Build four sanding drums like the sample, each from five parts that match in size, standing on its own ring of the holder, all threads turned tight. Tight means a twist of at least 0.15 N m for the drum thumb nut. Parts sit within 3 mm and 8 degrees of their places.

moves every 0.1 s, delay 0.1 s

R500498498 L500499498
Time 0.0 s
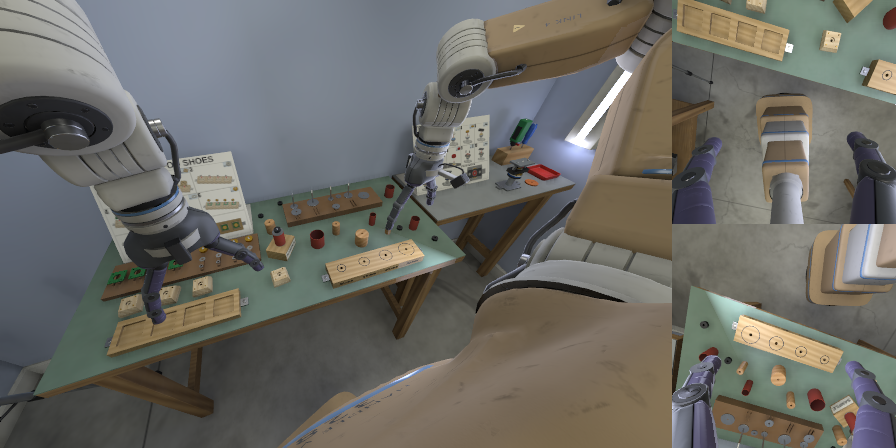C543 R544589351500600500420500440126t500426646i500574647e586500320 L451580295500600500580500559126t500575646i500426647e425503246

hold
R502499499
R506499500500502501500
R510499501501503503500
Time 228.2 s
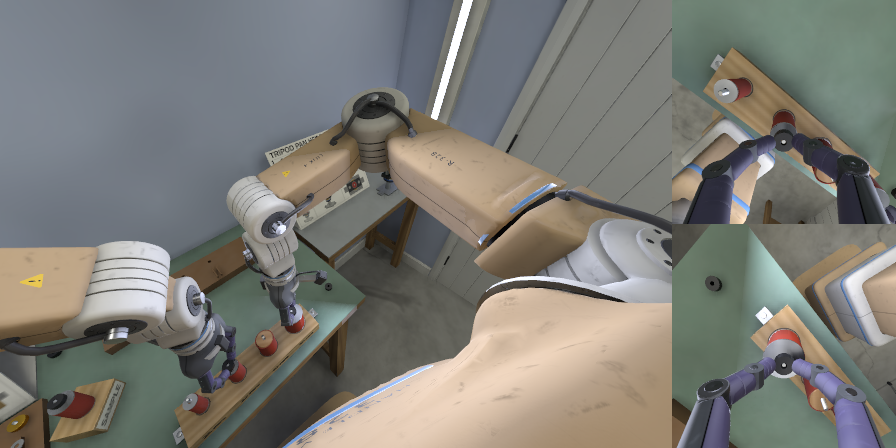C543 R473628309500600501493501400016t500483646i500516646e515534331 L446628281501600500514500599015t500516646i500484646e415523252

R501499499500554500500 L500498498500551500500e501500500
R501499499500555500500e500502500 L500499498500552500500e500501500
R500499499500555500500e500499500 L500499499500553500500e501501501
R500499499500555500500 L500499499500553500500e499503501
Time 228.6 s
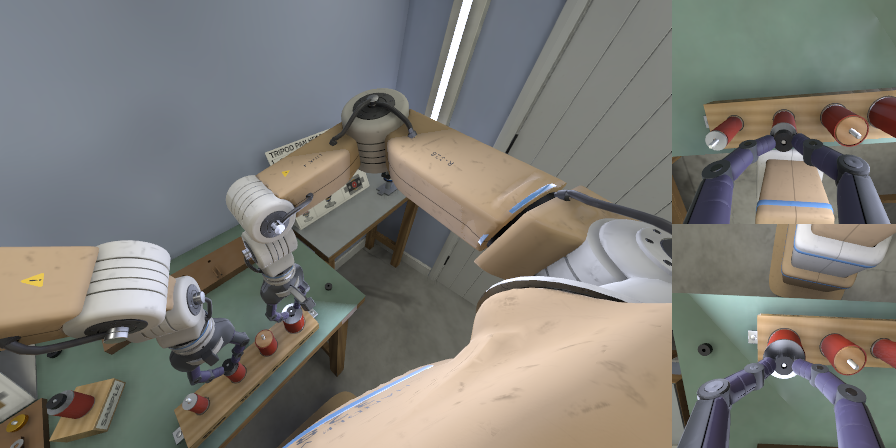C543 R473627309500600500422501437016t500484646i500516646e515534331 L446628281500600499580500560015t500516646i500484646e415522252

R500499498500554500500e500500500 L500499499500552500500
R501499499500555500500e500499500 L500499499500552500500e500501500
R501499499500550500500 L500498499500547500500
R500499499500532500500 L500499499500530500500
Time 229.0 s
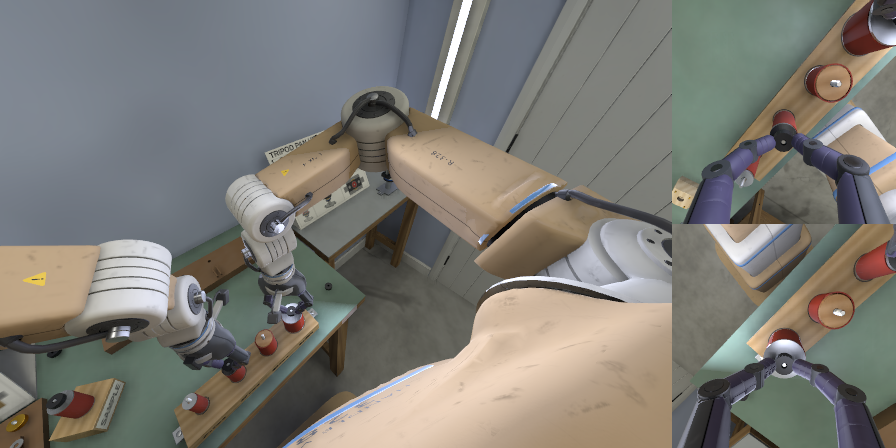C543 R473627309501600500401501513016t500484646i500516646e514533331 L446628281500600499599500487015t500516646i500484646e415522252

L500499499501511500500
hold
R501499498500500500500 L500499499500500500500
hold
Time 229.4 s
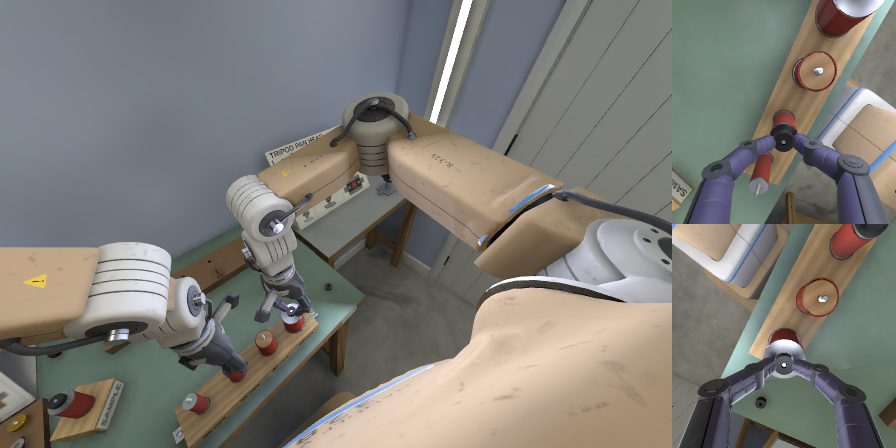C543 R473628309501600500405501531016t500484646i500516646e515535331 L445628281500600500595500469015t500516646i500484646e416522252

hold
Rt500506497i500491497 Lt500493497i500509497
R500499499500496500500t500502499i500497499 L500498499500496500500t500498499i500503499
R500499499500477500500t500499500i500501500 L500498499500478500500t500501500i500499500
R500499498500457501500t500497500i500503500e498492498 L500499498500459500500t500503500i500497500
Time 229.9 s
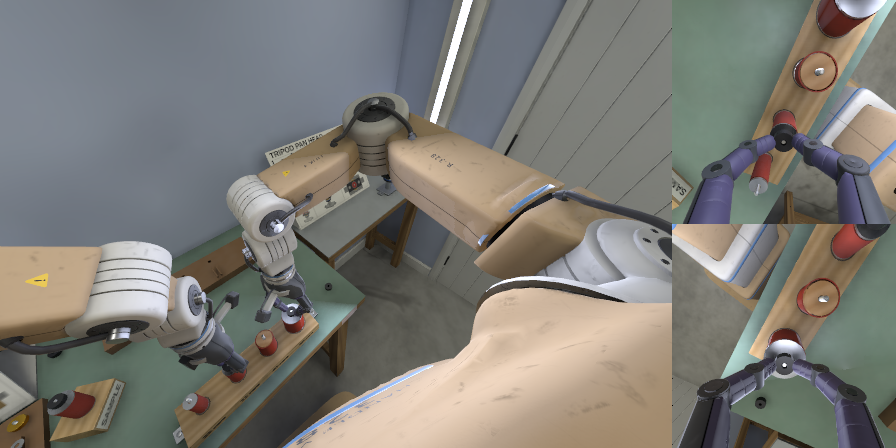C543 R473628309501600499404501529017t500484646i500517646e515535331 L445628281500600499596500472016t500516646i500484646e416522252

R500499498500448501500t500496500i500504500 L500499498500451500500t500504500i500496500
R500498499500447500500 L501499498501449500500
R501499499500446500500i500501500e496490495 L501499499501449500500i500499500
R501498499500446500500t500498500i500501500 L500499499500449500500t500502500i500499500
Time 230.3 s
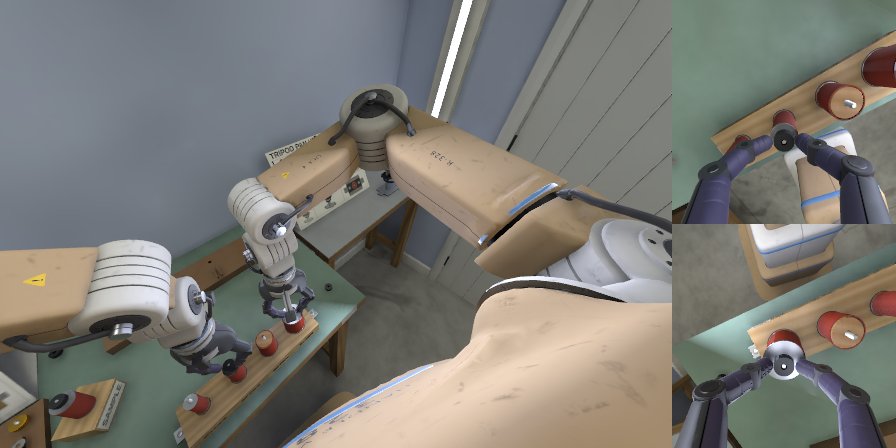C543 R473628309500600500409500459024t500480646i500520646e514532330 L445629281500600500592500539024t500520646i500480646e412527252

R501498499500446500500 L500499498500448500500
R500499499500446500500 L500498499500448501500
R500499499500446500500e496489494 L501499499500449501500
R501498499500445500500 L501499498500449500500
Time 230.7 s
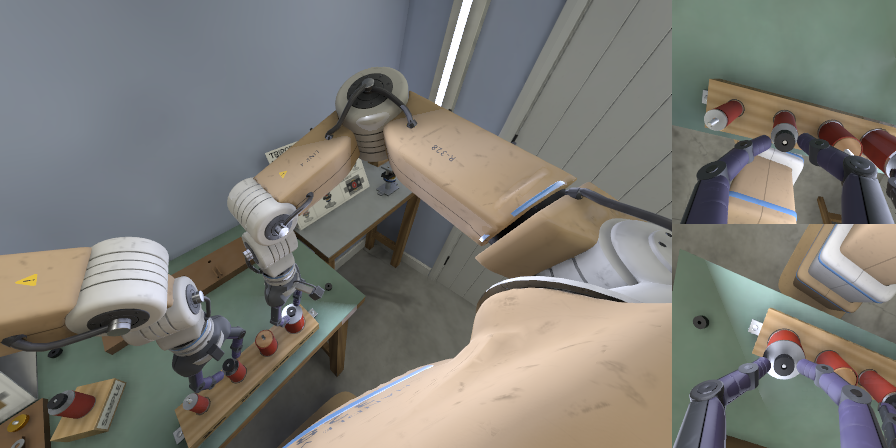C543 R473628309501600500468500405027t500478646i500521646e513527328 L445628282500600500538500593026t500522646i500479646e410531251

R501498499500445500500 L500498498500448500500
R500499499500447500500 L500499499500449500500e499501500
R500499499500446500500 L501499499500448500500
R501498499500447500500 L501498499500449500500e500499500
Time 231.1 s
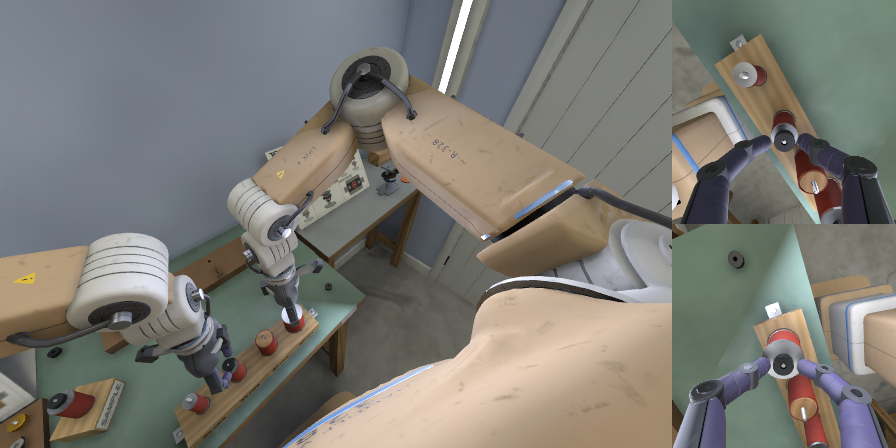C543 R473628309501600500548500413027t500478646i500521646e511522326 L445628281500600500461500592027t500522646i500479646e408534251

R501498499500445501500e498497497 L501499499500447500500
R500498498500446501500 L501499499500449500500e502499501
R501499499500446500500e499500500 L500499499500449500500e502498499
R501499499500446500500 L500498498500449500500e501498500
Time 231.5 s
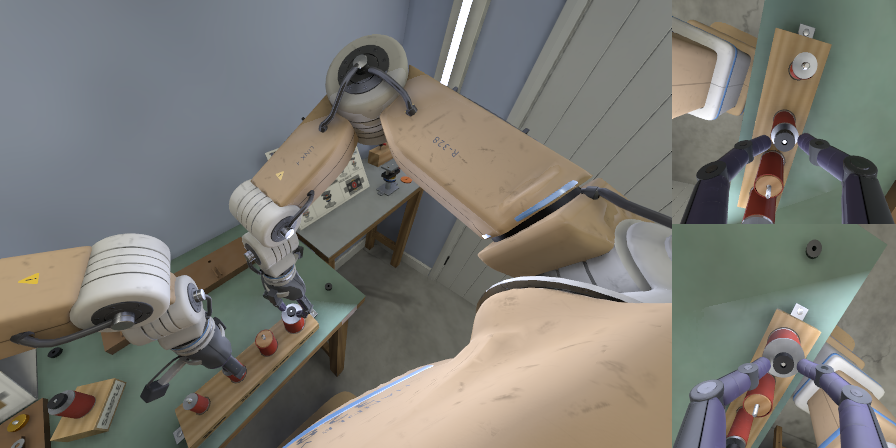C543 R473628309500600500597500476027t500478646i500521646e510520324 L446628282500600500407500538027t500522646i500479646e409535251

R500499499500446500500e501503502 L500498498500449500500e500500500
R500498499500446500500 L500498499500449500500e500502500
R501499499500446500500e501503502 L500499499500448500500e501501500
R501499499500445500500 L501499499500447500500
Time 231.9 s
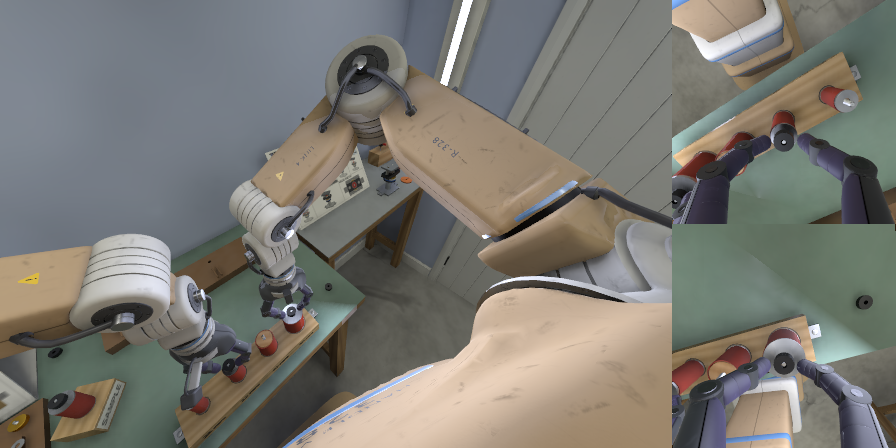C543 R473628309500600500584500554027t500478646i500521646e510520324 L445628281500600500407500463027t500522646i500479646e409534251

R501499499500447500500e500500500 L501499499501449500500e501500500
R500498499500446501500e501503502 L500499499501449500500
R501499498500446500500 L500498498500449500500
R500499499500449500500 L501499499500451500500e502501501
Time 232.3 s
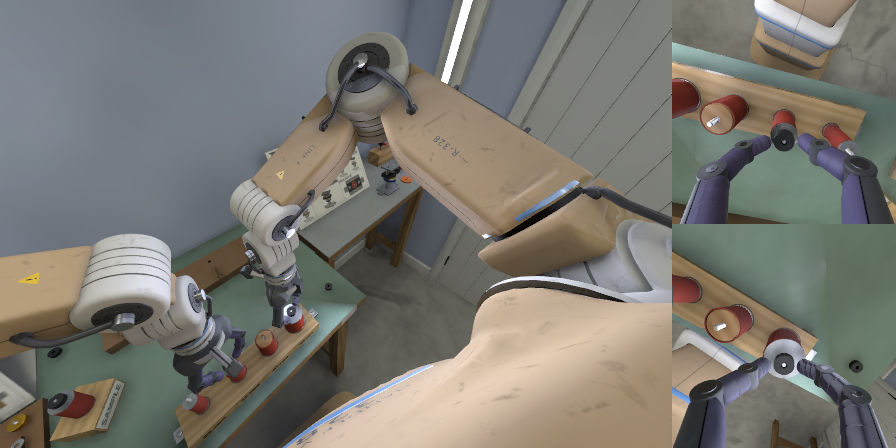C543 R473628309500600500518500598027t500478646i500521646e511520324 L446628282500600500460500408027t500522646i500479646e409535251

R500498499500469500500 L500499499500471500500
L500498499500490500500
R501499499
R500499499500500500500
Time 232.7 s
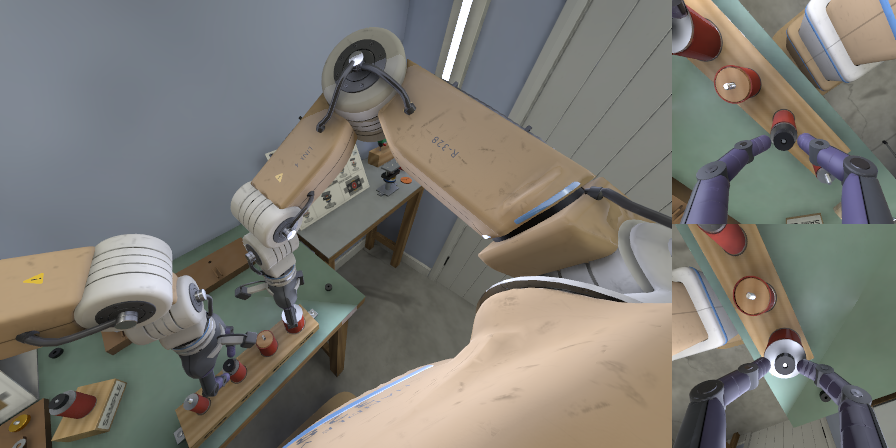C543 R473628309500600500470500595027t500478646i500521646e510519323 L445629282500600500506500400027t500522646i500479646e409535252

hold
Rt500504500i500496500 Lt500494500i500505500
hold
Rt500504500i500496500
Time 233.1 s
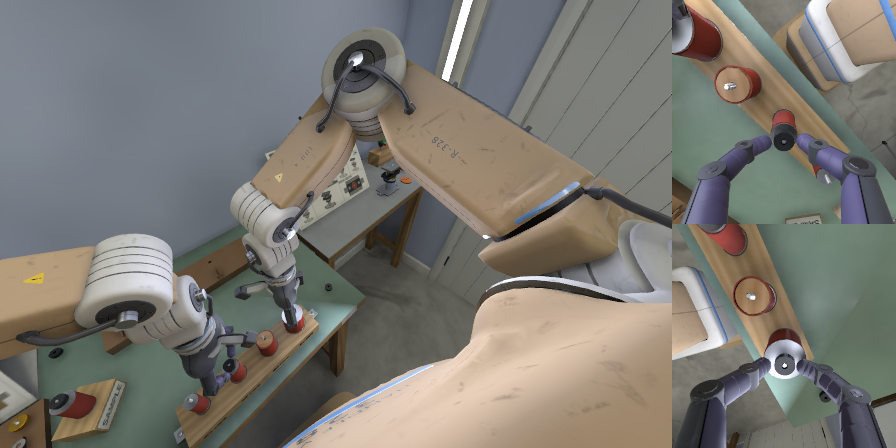C543 R473629309500600500470500595024t500480646i500520646e510519323 L446629282500600500506500400022t500520646i500481646e409535252

Rt500504500i500499500 Lt500494500i500505500
Rt500504500i500501500 Lt500497499i500503499
R501499499t500501500i500498500 Lt500494497i500508497
Rt500503499i500492498 Lt500492496i500513495
Rt500505498i500487496 Lt500491496i500513495
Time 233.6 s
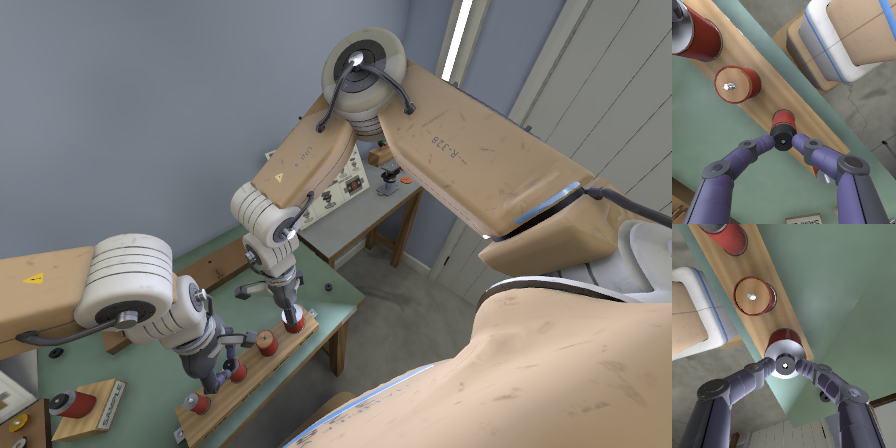C543 R473629309500600500470500595020t500483646i500519647e510519323 L445629282500600500506500400016t500516646i500483647e409535252

R501499499500504500500t500508497i500486495 L500499499500503500500i500513495
R501499499500523500500 L501499498500522500500
R501499499500543500500t500509496i500487495 L501499498500541500500e503488500
R500499499500552500500t500509497 L500499499500550500500
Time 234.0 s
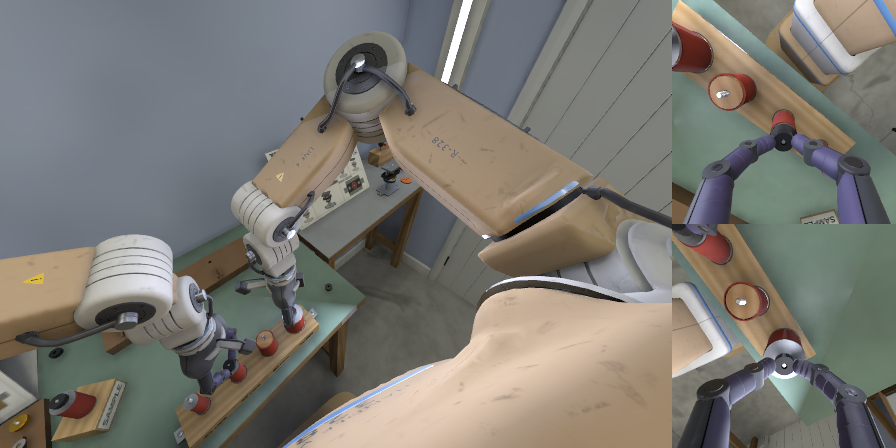C543 R473628309500600499493501600017t500483646i500517646e510519324 L446629281500600500484500401015t500516646i500484646e409535252

R501498499501555500500t500508497 L500498499500552500500
R501498499501555500500 L501498499500552500500
R500499499500554500500 L500499499500552500500
R500499499500553500500 L500499499500551500500e505488500
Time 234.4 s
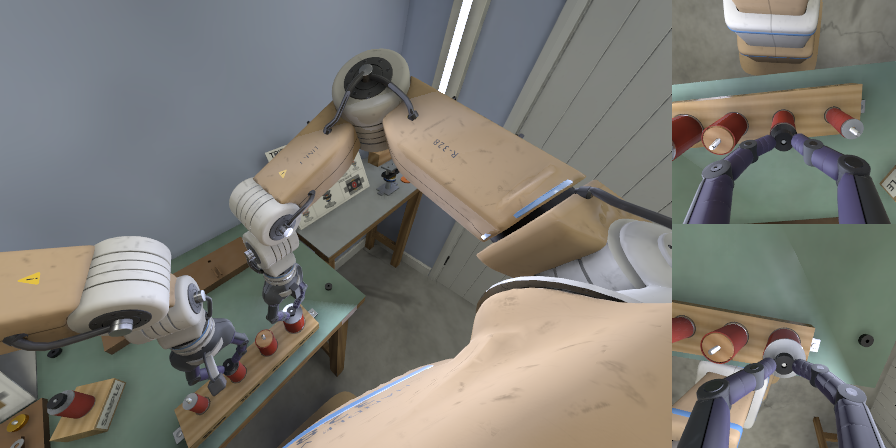C543 R473628309500600500568500573016t500484646i500516646e512523327 L446628281500600500419500442015t500516646i500484646e411529252

R500499499501553500500 L501498499500551500500
R501499499501555500500e501508503 L501499499500552500500
R501499499500554500500 L500499499500551500500
R501499499500554500500 L500498498500552500500
